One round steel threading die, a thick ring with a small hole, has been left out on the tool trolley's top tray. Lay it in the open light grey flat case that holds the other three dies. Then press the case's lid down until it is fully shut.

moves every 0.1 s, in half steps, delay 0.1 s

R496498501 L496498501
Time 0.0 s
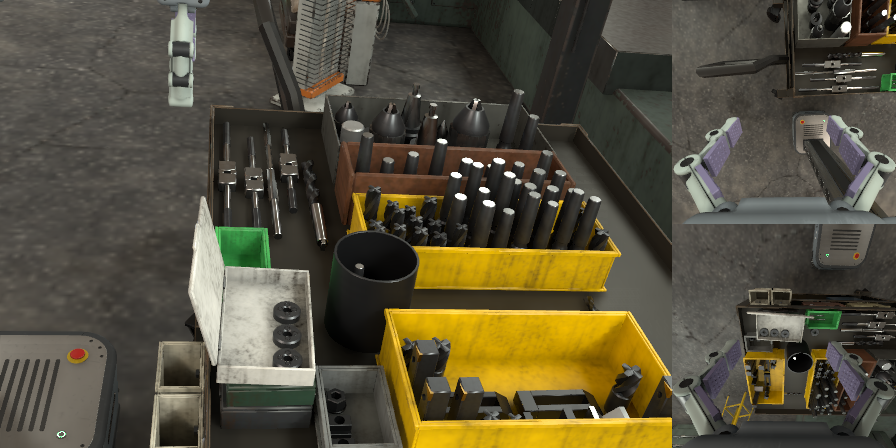C534 R470590448500600501489499599106e395556425 L453581645530595499509496400106e360535674

R497500500
R499502499500496500500
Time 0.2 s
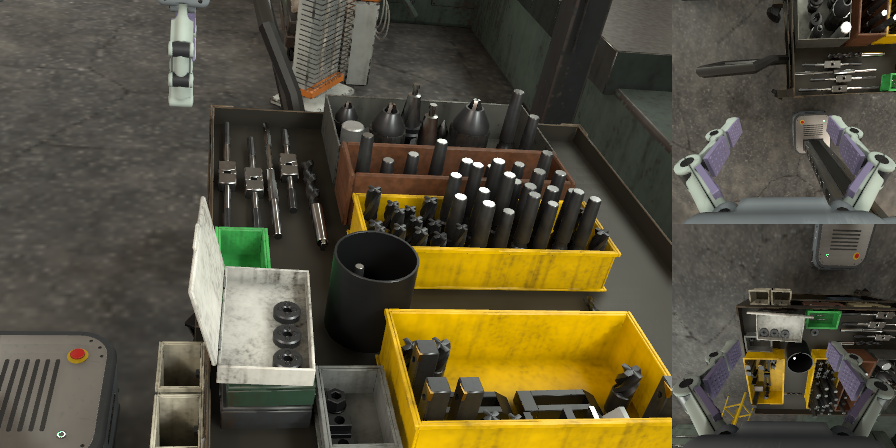C534 R470590448500600500489499599106e395555426 L453581645530595499509496400106e359535674

R504508496500490497500
R512516495500480494500
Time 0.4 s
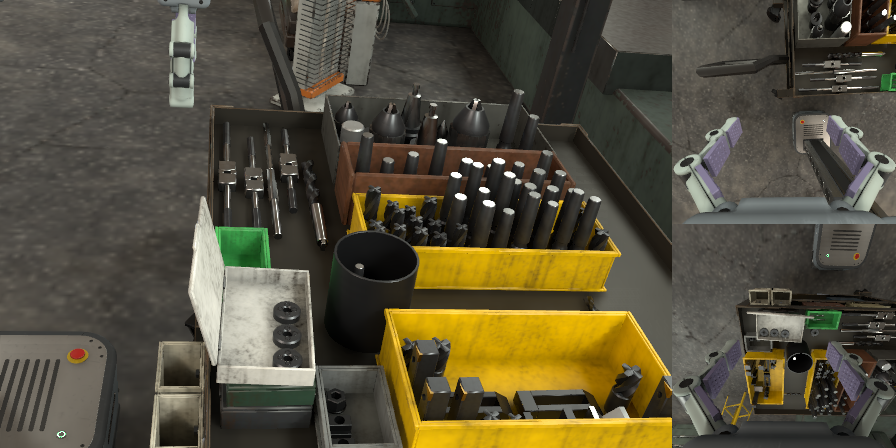C534 R470591448500600500487500599106e395554426 L453581645530595499509496400106e359535674

R520526493500470492500e519552497
R529536490499462490500e518558500
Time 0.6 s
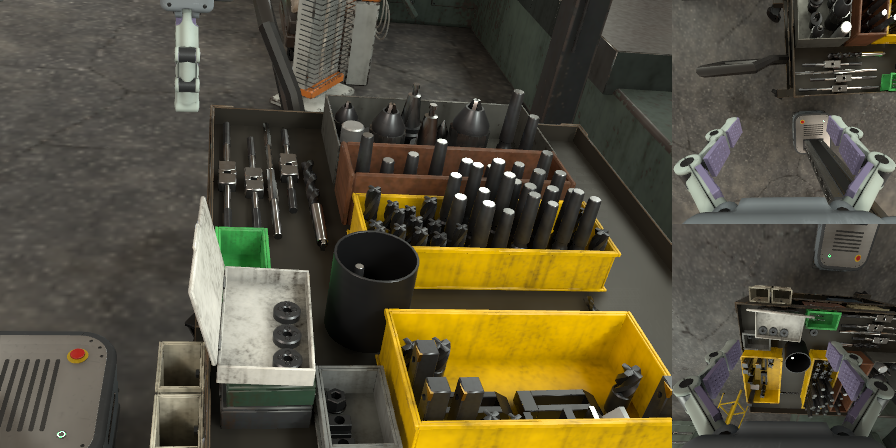C534 R472593448502600501480499598106e396559425 L453581645530595499509496400106e359534674

R537544491501454489500e520564501
R543552491499446487500e524572506
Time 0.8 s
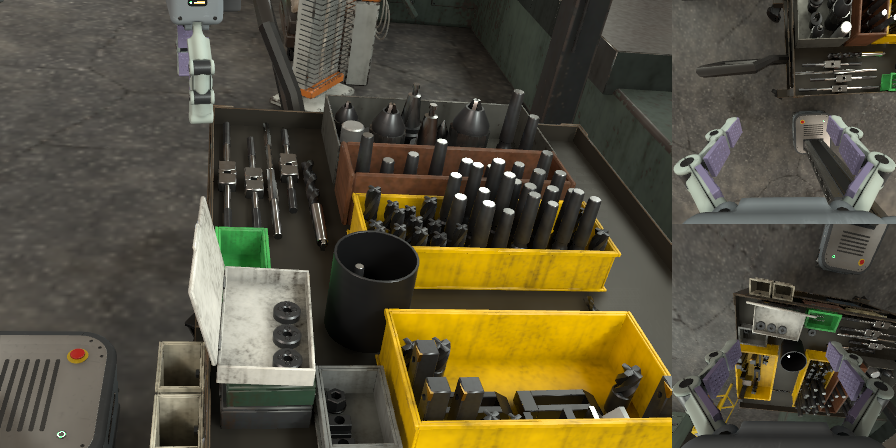C534 R475596447504600501469500595106e397563425 L453581645530595499509496400106e359534673

R548560494498438486500e525582510
R551570497494430484500e529590517
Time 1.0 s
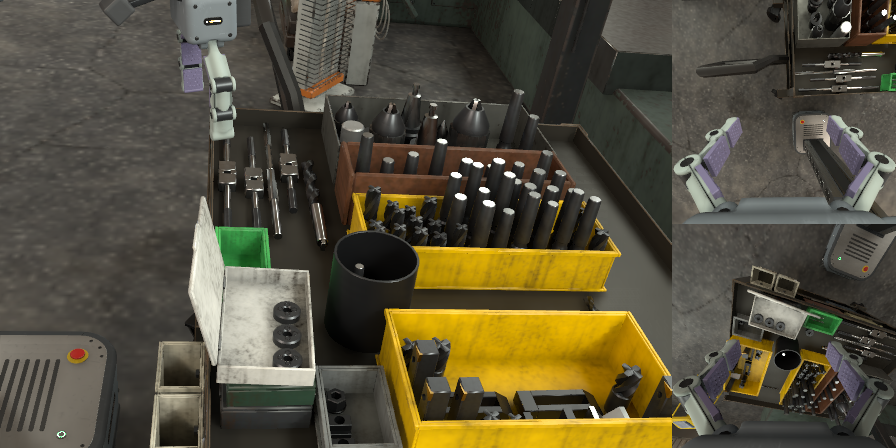C534 R479601446508600503454501589106e399570426 L453581645530595499509496400106e360535674

R555578502491424484500
R559586506488420484500
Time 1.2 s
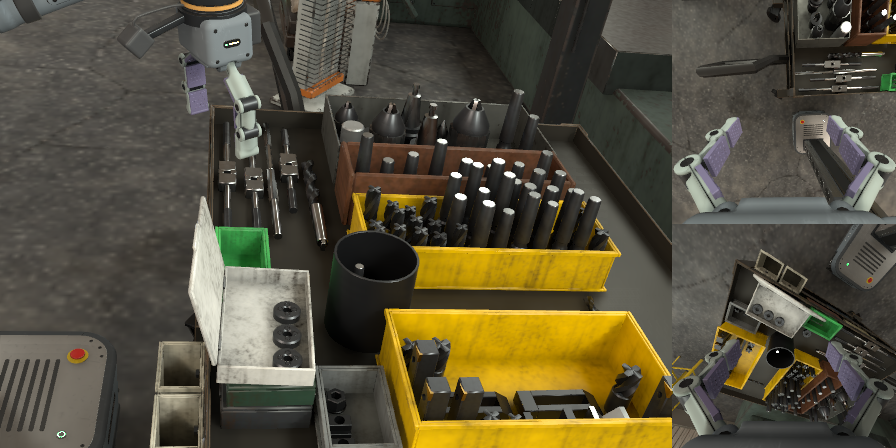C534 R483607446512599503436505577106e402577427 L453581645530595499509496400106e359535674

R560592513485416484500
R560596522484412485500
